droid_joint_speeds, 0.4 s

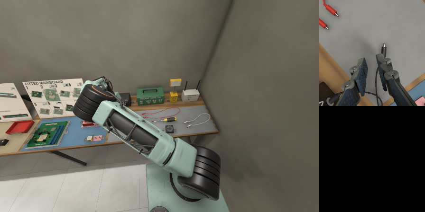R joints -58 67 -41 67 35 69 135, 507 325 88, -10 -17 -98, -88 47 1, 21. Torso joints 422. Camera -4 122 751, 63 -10 -77, -16 -99 0

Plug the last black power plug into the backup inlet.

[-0.09, -0.06, -0.05, 0.24, 0.18, -0.04, 0.56, 0.85, 0.000]
